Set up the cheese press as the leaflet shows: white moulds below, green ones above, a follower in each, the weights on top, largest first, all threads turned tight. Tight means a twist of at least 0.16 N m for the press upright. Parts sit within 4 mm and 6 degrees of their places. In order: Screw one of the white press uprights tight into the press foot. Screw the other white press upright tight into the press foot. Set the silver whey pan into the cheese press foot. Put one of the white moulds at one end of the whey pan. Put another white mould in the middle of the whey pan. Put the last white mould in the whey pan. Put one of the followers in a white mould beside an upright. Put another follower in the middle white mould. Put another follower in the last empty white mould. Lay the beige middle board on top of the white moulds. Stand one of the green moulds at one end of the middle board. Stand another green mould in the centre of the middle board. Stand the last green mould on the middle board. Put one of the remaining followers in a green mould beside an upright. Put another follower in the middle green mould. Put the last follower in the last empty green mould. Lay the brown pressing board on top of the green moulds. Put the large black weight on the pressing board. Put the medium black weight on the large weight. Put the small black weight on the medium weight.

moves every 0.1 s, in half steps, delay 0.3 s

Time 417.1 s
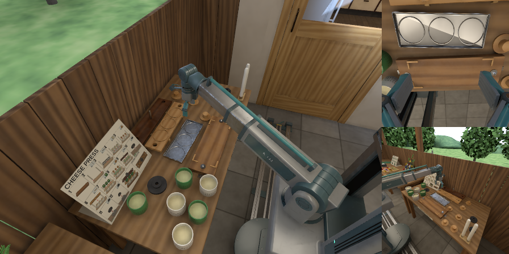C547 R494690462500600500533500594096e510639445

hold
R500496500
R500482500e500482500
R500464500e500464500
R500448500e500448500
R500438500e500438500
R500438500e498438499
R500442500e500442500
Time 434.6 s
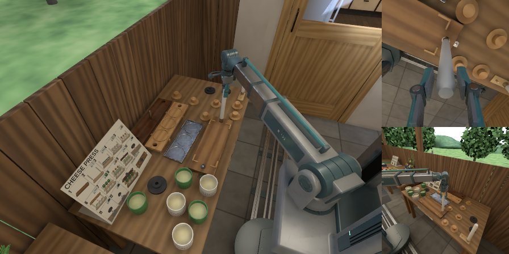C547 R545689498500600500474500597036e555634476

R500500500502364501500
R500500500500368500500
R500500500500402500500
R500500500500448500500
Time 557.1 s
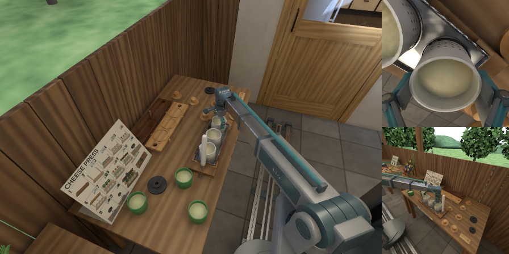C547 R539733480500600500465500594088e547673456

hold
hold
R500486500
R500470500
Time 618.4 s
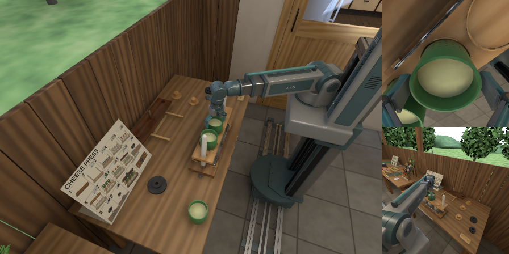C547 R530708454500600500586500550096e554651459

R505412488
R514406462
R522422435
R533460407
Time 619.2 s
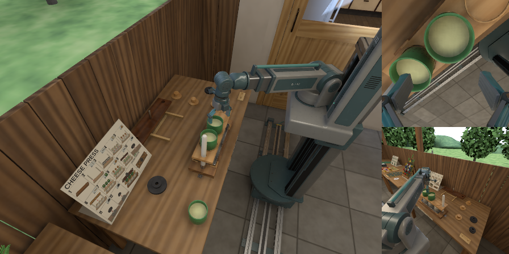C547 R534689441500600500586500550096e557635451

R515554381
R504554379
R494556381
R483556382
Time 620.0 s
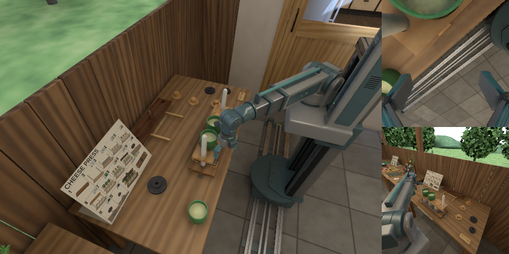C547 R538707399500600500586500550096e560649415

R448552392
R441552394
R436550397
R432550399
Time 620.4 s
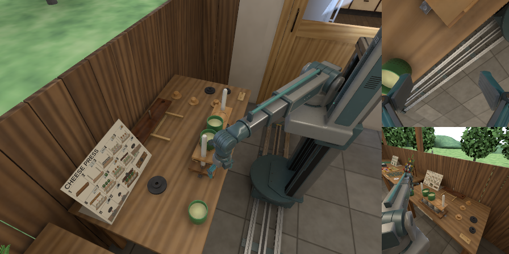C547 R532715382500600500586500550096e552657397

R428548403
R428544409
R431542417
R447534436
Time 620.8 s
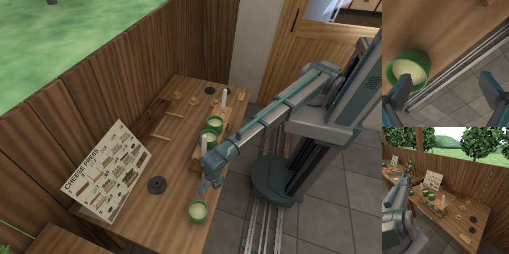C547 R520726361500600500586500550096e540665379

R463524455
R481512476
hold
hold
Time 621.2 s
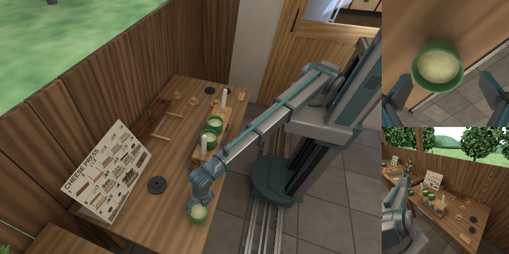C547 R509732348500600500586500550096e528672364

hold
R502508501
R502520501
R502534501
R500544500
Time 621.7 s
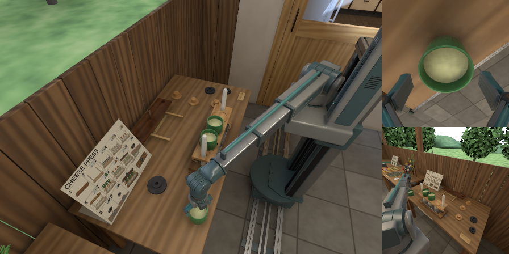C547 R507734345500600500586500550096e525674361

R500542500
R500534500
R500518500
hold
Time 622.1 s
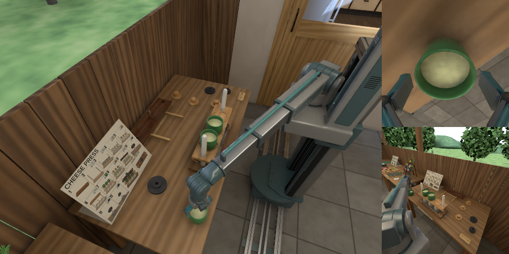C547 R507739345500600500586500550096e526678361

hold
R500500500500498500460
R500500500500498500460
R500500500500500500460
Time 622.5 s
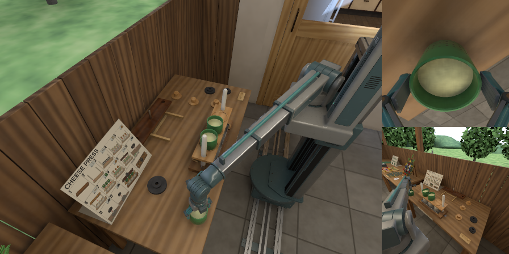C547 R507743345500600500586500550096e525682361

hold
R500500500500500500460
R500500500500500500490
R500500500500500500490
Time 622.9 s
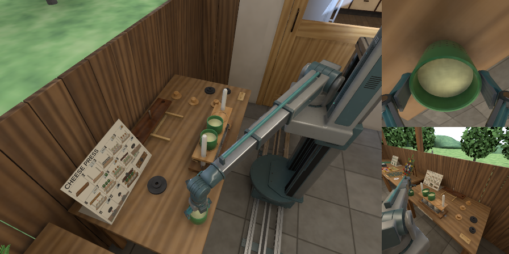C547 R507743345500600500586500551090e525682361

R500500500500500500490
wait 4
R502486501
R505468504
R515434516
R529410530
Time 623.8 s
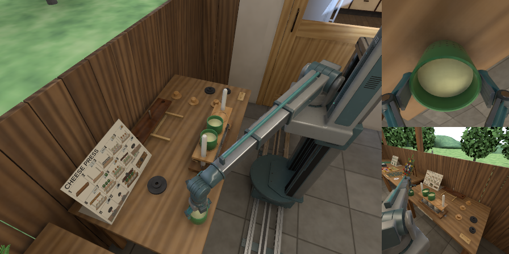C547 R507743345500600500586500551089e525682361

R545392546
R553392559
R556400572
R557410584
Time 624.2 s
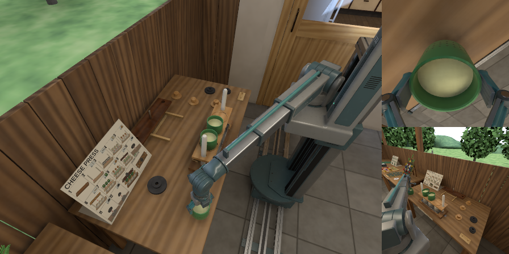C547 R510732348500600500586500551089e528674364

R557420594
R556426601
R552430605
R549434608
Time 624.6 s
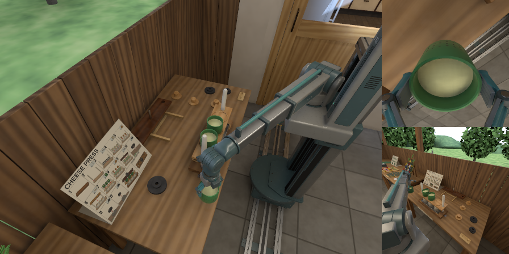C547 R520714361500600499586500551089e538658376

R551436610
R549440611
R548440613
R547442614
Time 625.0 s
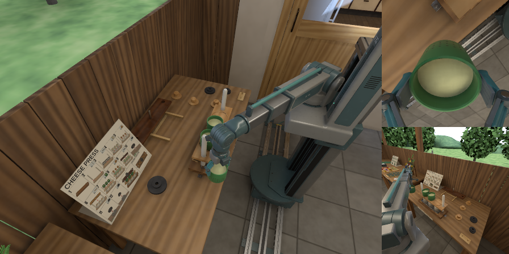C547 R530702380500600499586500551089e548647393

R547444614
R545444616
R541444617
R537444619
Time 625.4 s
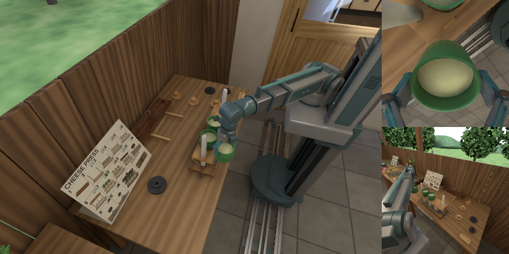C547 R538692400500600499586500551089e558638412

R532446620
R527446621
R520448623
R512448624
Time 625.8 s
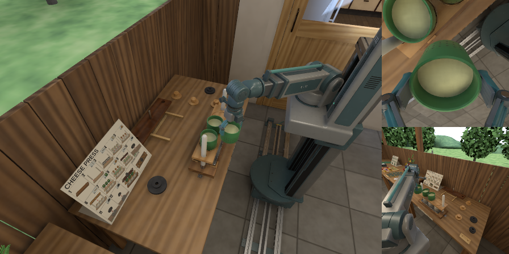C547 R545682422500600499586500551089e567630431

R499452626
R487456626
R473466627
R464482625
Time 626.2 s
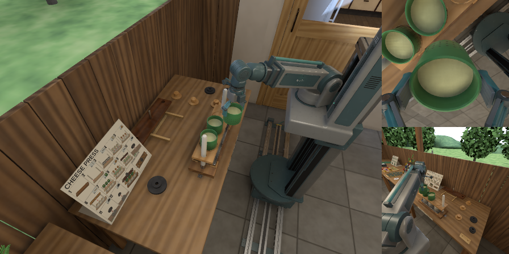C547 R549673444500600499586500551089e572623449

R460520614
R462560599
R470596575
R478616553
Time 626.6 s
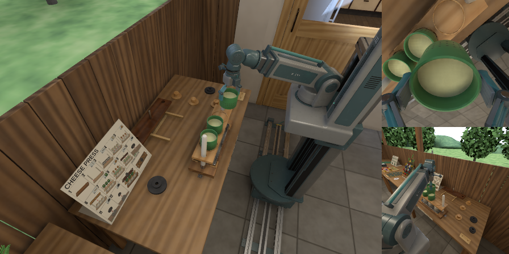C547 R545668466500600499586500551089e569618467

R487622531
R493618518502500501500
R496594507
R497564503
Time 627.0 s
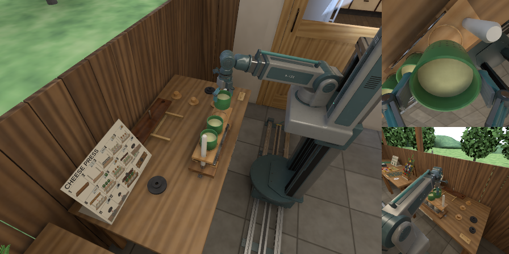C547 R540685479501600499586500551089e564630478

R498532499
hold
R500500500
hold
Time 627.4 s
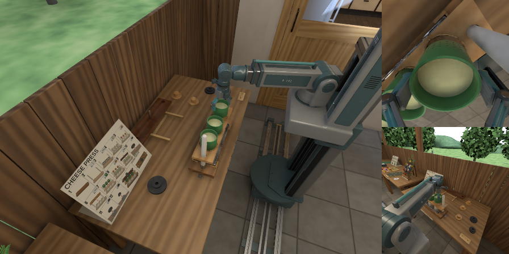C547 R539701480500600500586500551089e564644480

hold
R500508500
R501516498
R501526498
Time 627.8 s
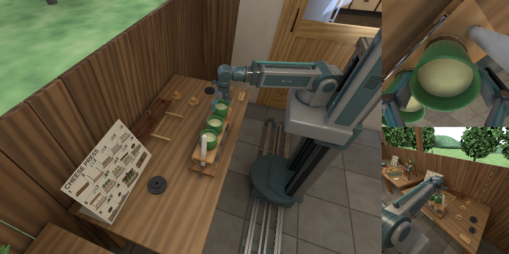C547 R539702480500600500586500551089e564646480

R501526498
R500524500
R500520500500500500510
hold
